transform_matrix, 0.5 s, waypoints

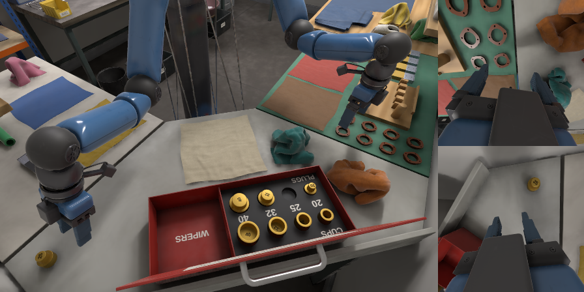R 432 -703 112, 12 -33 -94, -94 -33 0, 46. L 630 100 106, 0 0 -100, 0 -100 0, 94. Base. Camera 782 -570 625, -50 40 -77, 64 77 -2
right matrix: 0.314 -0.942 0.116 0.432 -0.882 -0.334 -0.332 -0.703 0.351 0.002 -0.936 0.112; gripper: 0.046
left matrix: 1.000 0.000 0.000 0.630 0.000 -1.000 0.000 0.100 0.000 0.000 -1.000 0.106; gripper: 0.094
base: 0.000 0.000 0.000

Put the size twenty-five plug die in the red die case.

right matrix: 0.132 -0.990 0.051 0.391 -0.925 -0.141 -0.352 -0.797 0.356 -0.001 -0.935 0.078
left matrix: 1.000 0.000 0.000 0.630 0.000 -1.000 -0.002 0.101 0.000 0.002 -1.000 0.106
